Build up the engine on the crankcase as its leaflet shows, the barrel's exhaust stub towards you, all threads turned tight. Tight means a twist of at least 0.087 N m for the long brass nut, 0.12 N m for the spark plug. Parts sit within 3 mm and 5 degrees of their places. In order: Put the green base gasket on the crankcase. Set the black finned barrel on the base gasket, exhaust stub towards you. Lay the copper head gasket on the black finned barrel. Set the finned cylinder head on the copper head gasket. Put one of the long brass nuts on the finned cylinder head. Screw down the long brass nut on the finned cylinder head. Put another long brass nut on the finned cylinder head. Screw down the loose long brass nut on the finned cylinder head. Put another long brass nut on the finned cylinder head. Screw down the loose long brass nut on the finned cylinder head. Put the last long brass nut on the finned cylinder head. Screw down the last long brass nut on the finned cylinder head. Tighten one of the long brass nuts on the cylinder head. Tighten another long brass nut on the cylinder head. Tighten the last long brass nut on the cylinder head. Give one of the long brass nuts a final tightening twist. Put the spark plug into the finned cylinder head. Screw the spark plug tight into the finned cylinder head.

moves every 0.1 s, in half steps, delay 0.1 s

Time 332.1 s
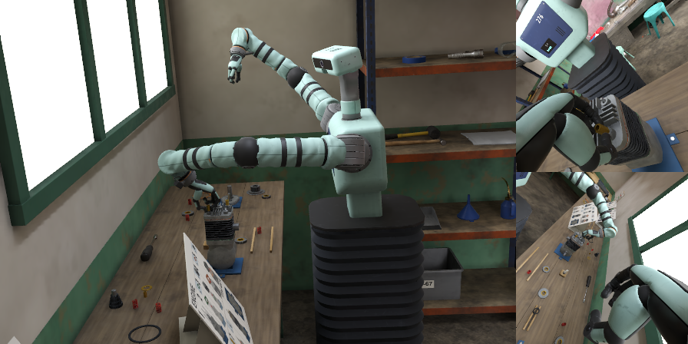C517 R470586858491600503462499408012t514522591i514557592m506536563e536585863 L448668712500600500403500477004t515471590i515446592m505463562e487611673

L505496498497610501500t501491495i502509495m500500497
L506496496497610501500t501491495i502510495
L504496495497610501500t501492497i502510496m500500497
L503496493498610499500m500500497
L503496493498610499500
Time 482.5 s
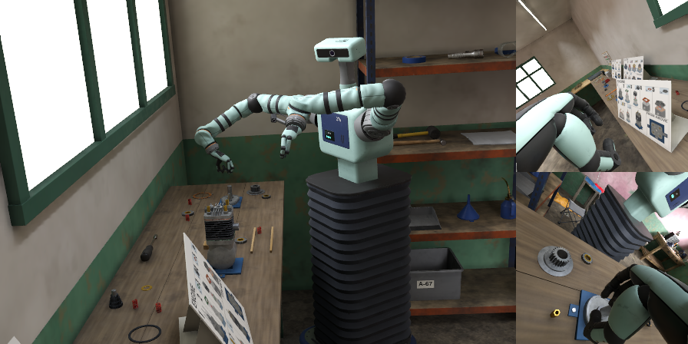C517 R449698909500600499586499448012t514522591i514557592m506536563e490620934 L511622687470591472504530595013t514479591i514443591m506464562e600583715

R506564507501490503500
R505536504502494501500
R504514502
hold
hold
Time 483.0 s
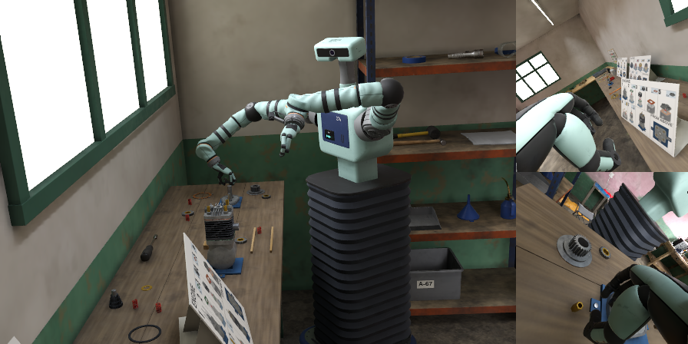C517 R449712911501600500589500454012t514522591i514557592m506536563e487629930 L510621686469591472499530596013t514479591i514443591m506464562e599582716

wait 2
R502498501
R504500502499504502500
R504502502499510502500
R504506502500520500500
R506512502500530500500
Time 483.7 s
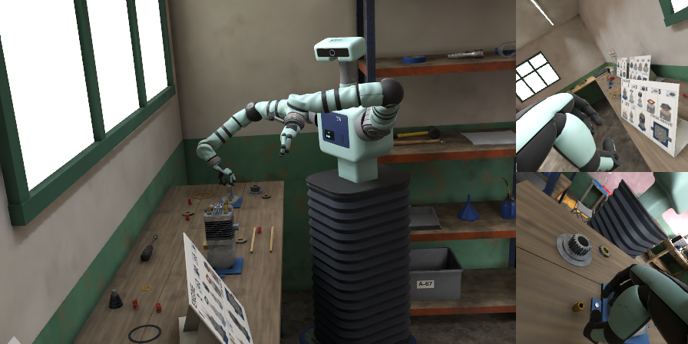C517 R450712911500600500587500450012t514522591i514557592m506536563e488630930 L510621686469591472499530596013t514479591i514443591m506464562e599582716

R507514505500534500500
R507514505499534502500
R507514503499534502500
R507514503499532502500
R505516504499524502500
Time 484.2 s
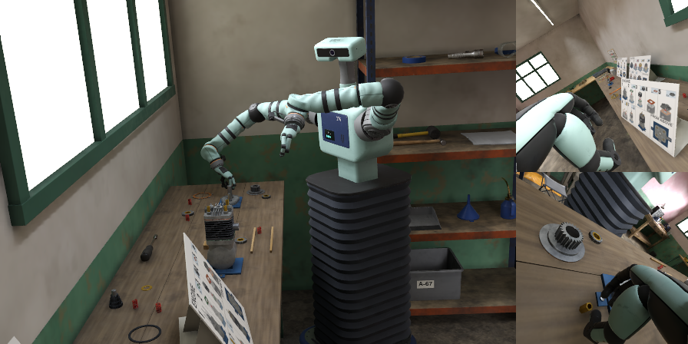C517 R451717912500600500567500426012t514522591i514557592m506536563e491632935 L510621686469591472499530596013t514479591i514443591m506464562e599582716

R504518502498514499500
R504518500500506500500
R503514499
R503508499
hold
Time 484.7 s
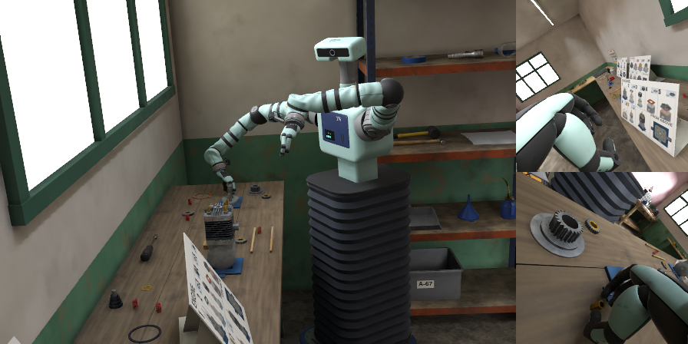C517 R451722912500600500557500418012t514522591i514557592m506536563e493635935 L510621686469591472499530596013t514479591i514443591m506464562e599582716

hold
Rt500503500i500497500
Rt500505500i500495500
hold
Ri501495500 L503498499
Ri500495500
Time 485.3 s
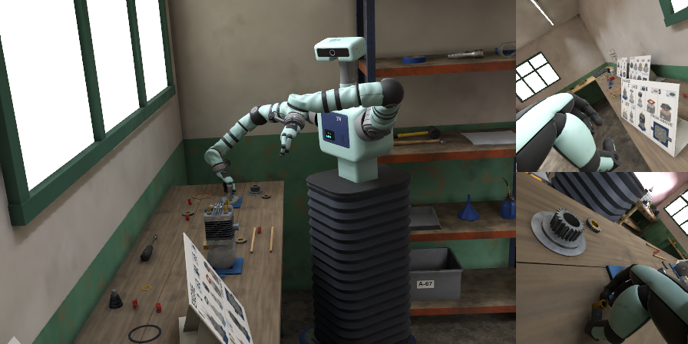C517 R451723912499600500557500418006t514526591i515553592m506536563e493635935 L510621686469591472499530596013t514479591i514443591m506464562e599582716

Rt500501500
Rt500502500i500498500
hold
Rt500500499i500497499
Rt501505497i502493496m500500498
